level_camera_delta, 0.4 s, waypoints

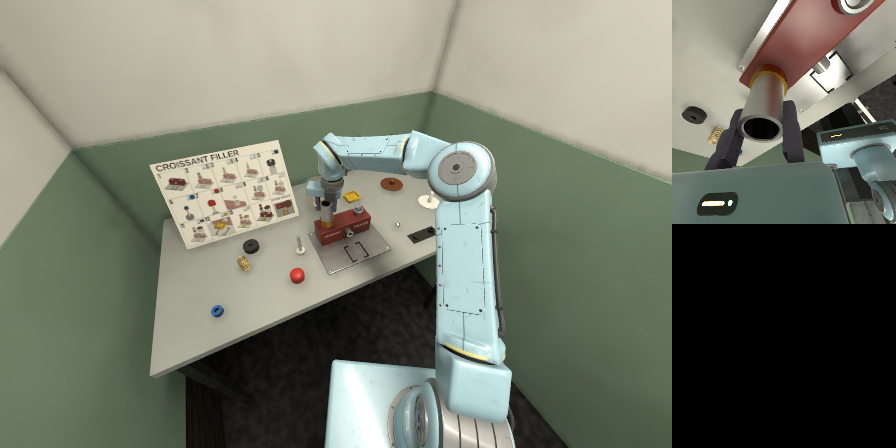R -11 488 560, 0 100 0, 98 0 -17, 41. Base. Head 5 45. Camera 646, 0 71 70, 100 0 0

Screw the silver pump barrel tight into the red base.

R495501491500555500490 B500500500 E500500
